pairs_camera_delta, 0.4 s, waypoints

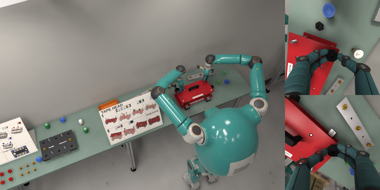R 497 -128 2055, 3 55 83, 37 -78 50, 22, tips 0 -20 145, 12 20 146, -12 20 146. L 271 -47 2012, 2 54 84, -64 -63 43, 22, tips 0 20 145, 12 -19 146, -12 -20 146. Base. Camera 2639, -4 -55 -83

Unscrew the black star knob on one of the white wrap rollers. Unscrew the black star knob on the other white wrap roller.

R: position x=+2 y=-1 z=-1 rotation rx=-1.7 ry=-29.7 rz=-44.7 grip=-15 thumb thumb_x=+0 thumb_y=+18 thumb_z=-7 index index_x=+0 index_y=-14 index_z=-5 middle middle_x=+0 middle_y=-13 middle_z=-4 | L: position x=+1 y=+1 z=-1 rotation rx=-1.2 ry=-29.3 rz=-45.0 grip=-15 thumb thumb_x=+0 thumb_y=-17 thumb_z=-7 index index_x=+0 index_y=+13 index_z=-5 middle middle_x=+0 middle_y=+14 middle_z=-5 | base forward=+0 left=+0 turn_left=+0.0
